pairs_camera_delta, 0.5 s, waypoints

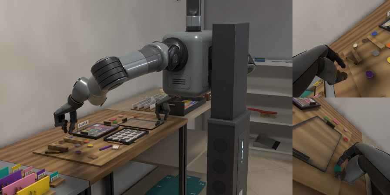R 91 112 2204, 1 97 23, -85 -11 52, 7, tips 16 30 123, 25 62 125, 6 44 75, -13 40 67. L -331 138 1649, 1 98 22, 91 9 -42, 3, tips 17 -32 124, 25 -60 125, 6 -44 75, -13 -40 67. Base. Camera 611, -1 -98 -21

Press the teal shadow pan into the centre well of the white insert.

R: position x=+1 y=+3 z=+1 rotation rx=-0.3 ry=+0.1 rz=-0.1 grip=-7 thumb thumb_x=+1 thumb_y=+8 thumb_z=+0 index index_x=-1 index_y=-10 index_z=+0 middle middle_x=+0 middle_y=+0 middle_z=+0 ring ring_x=+0 ring_y=+0 ring_z=-1 | L: position x=+1 y=+0 z=+1 rotation rx=+0.2 ry=-0.6 rz=-0.4 grip=-1 thumb thumb_x=+0 thumb_y=+0 thumb_z=+0 index index_x=+0 index_y=+1 index_z=+0 middle middle_x=+0 middle_y=+0 middle_z=+0 ring ring_x=+0 ring_y=+0 ring_z=+0 | base forward=+0 left=+0 turn_left=+0.0
